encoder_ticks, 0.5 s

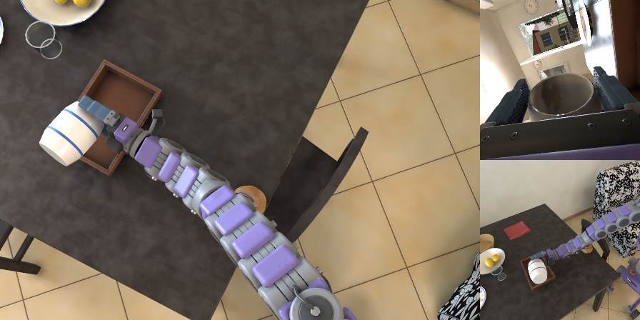R joints 31 36 -2 6 151 15 118, 874 -335 19, 99 -13 1, 3 13 -99, 91. Torso joints 109. Camera 363 -84 1358, 11 -21 -97, -91 -42 -1
2397,2458,2028,2111,3766,2218,3391,91,109

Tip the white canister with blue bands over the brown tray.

2423,2458,2013,2111,3763,2215,3682,81,109
